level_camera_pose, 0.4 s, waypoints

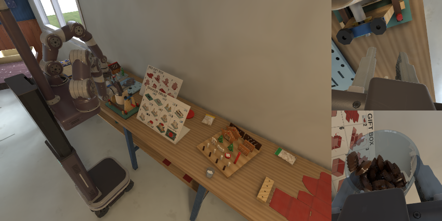R -307 720 1186, 69 -13 71, -23 -97 5, 72. L -499 785 1261, 0 100 -1, -94 0 -35, 33. Base. Camera 993, 0 65 76, 100 0 0
R423680546569487571477403505072 L375696565500600499406500465033 B500500500

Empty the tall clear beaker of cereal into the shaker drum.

R420676547565475572456411509069 L375696565500600499407500464033 B501500500
